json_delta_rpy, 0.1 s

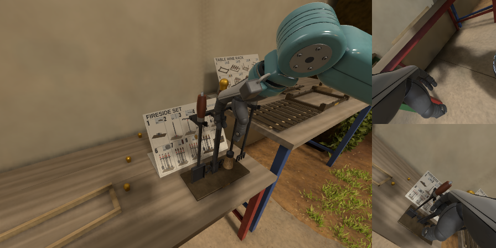R 521 -209 992, 0 -2 -100, 99 16 -1, 44, tips 15 17 124, 22 76 125, 4 76 125. L 95 419 483, 0 0 -100, -100 0 0, 49, tips 15 -15 124, 21 -79 126, 4 -79 125. Base. Head -15 31. Camera 242 -24 1199, 83 -23 -51, -26 -96 0

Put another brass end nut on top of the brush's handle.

{"right": {"position": {"x": 3.0, "y": 19.5, "z": -11.3}, "rotation": {"roll": 0.7, "pitch": 0.1, "yaw": 2.9}}}
